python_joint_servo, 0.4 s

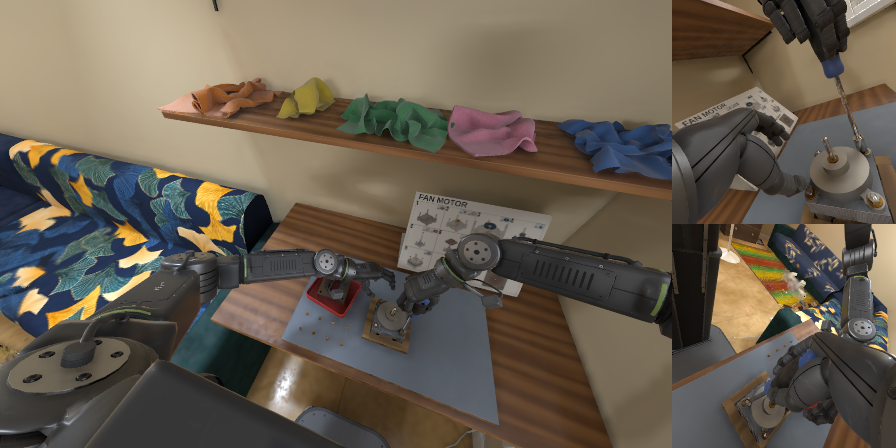R joints 88 39 -110 105 117 -54 -59, 399 -76 243, -7 -10 -99, -37 93 -7, 17, tips 13 23 104, 20 50 105, 4 56 105, -9 36 47, -18 35 43. L joints 44 38 -78 90 115 -18 -49, 477 6 153, -2 -52 -85, -52 73 -43, 49, tips 13 -8 104, 20 -70 106, 5 -70 105, -8 -34 55, -18 -33 50. Torso joints 841. Base. Camera 130 27 753, 66 23 -71, 33 -94 0
right.servo_j([1.544, 0.686, -1.913, 1.833, 2.034, -0.943, -1.023])
right.gripper.move(0.017)
right.move_thumb(0.013, 0.023, 0.104)
right.move_index(0.020, 0.050, 0.105)
right.move_middle(0.004, 0.056, 0.105)
right.move_ring(-0.009, 0.036, 0.047)
right.move_little(-0.018, 0.035, 0.043)
left.servo_j([0.773, 0.671, -1.363, 1.569, 2.014, -0.314, -0.863])
left.gripper.move(0.049)
left.move_thumb(0.013, -0.008, 0.104)
left.move_index(0.020, -0.070, 0.106)
left.move_middle(0.005, -0.070, 0.105)
left.move_ring(-0.008, -0.034, 0.055)
left.move_little(-0.018, -0.033, 0.050)
torso.move(0.841)
base.move(0.000, 0.000, 0.000)

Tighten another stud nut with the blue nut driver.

right.servo_j([1.593, 0.759, -1.997, 1.961, 1.842, -0.701, -0.559])
right.gripper.move(0.002)
right.move_thumb(0.014, 0.045, 0.097)
right.move_index(0.019, 0.045, 0.103)
right.move_middle(0.005, 0.041, 0.099)
right.move_ring(-0.008, 0.036, 0.047)
left.servo_j([0.775, 0.670, -1.364, 1.568, 2.014, -0.314, -0.861])
left.gripper.move(0.050)
left.move_thumb(0.013, -0.009, 0.105)
